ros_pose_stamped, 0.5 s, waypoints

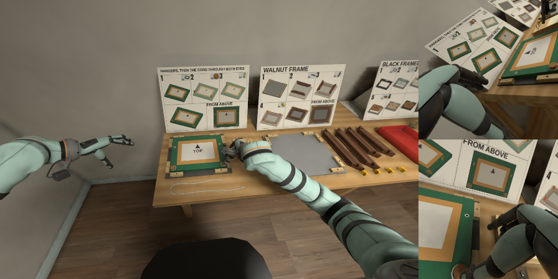R 456 -119 59, 17 37 -91, 91 -41 0, 48, tips 13 -2 105, 13 80 106, 5 37 62. L 448 276 111, 12 -34 -93, -74 60 -31, 81, tips 13 10 103, 18 -89 104, 3 -90 105. Base. Head -5 42. Camera 134 -6 518, 66 -7 -75, -9 -100 1
right_pose: {position: {x: 0.4564, y: -0.1192, z: 0.0592}, orientation: {x: -0.821, y: -0.531, z: -0.176, w: 0.112}}
right_gripper: {position: 0.0477}
right_thumb: {thumb_x: 0.0131, thumb_y: -0.0017, thumb_z: 0.1046}
right_index: {index_x: 0.0130, index_y: 0.0803, index_z: 0.1065}
right_middle: {middle_x: 0.0055, middle_y: 0.0368, middle_z: 0.0619}
left_pose: {position: {x: 0.4477, y: 0.2760, z: 0.1109}, orientation: {x: 0.412, y: -0.893, z: 0.179, w: 0.018}}
left_gripper: {position: 0.0806}
left_thumb: {thumb_x: 0.0128, thumb_y: 0.0103, thumb_z: 0.1033}
left_index: {index_x: 0.0178, index_y: -0.0891, index_z: 0.1042}
left_middle: {middle_x: 0.0034, middle_y: -0.0896, middle_z: 0.1052}
base: {forward: 0.0000, left: 0.0000, turn_left: 0.000}
head: {pan: -0.087, tilt: 0.732}

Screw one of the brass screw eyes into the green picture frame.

right_pose: {position: {x: 0.4799, y: -0.1407, z: 0.0676}, orientation: {x: -0.825, y: -0.547, z: -0.121, w: 0.078}}
right_gripper: {position: 0.0169}
right_thumb: {thumb_x: 0.0131, thumb_y: 0.0211, thumb_z: 0.1046}
right_index: {index_x: 0.0131, index_y: 0.0619, index_z: 0.1056}
right_middle: {middle_x: 0.0055, middle_y: 0.0369, middle_z: 0.0616}
left_pose: {position: {x: 0.4477, y: 0.2756, z: 0.1110}, orientation: {x: 0.412, y: -0.894, z: 0.175, w: 0.015}}
left_thumb: {thumb_x: 0.0127, thumb_y: 0.0102, thumb_z: 0.1033}
left_index: {index_x: 0.0178, index_y: -0.0890, index_z: 0.1043}
left_middle: {middle_x: 0.0034, middle_y: -0.0894, middle_z: 0.1053}
base: {forward: 0.0002, left: 0.0003, turn_left: 0.000}
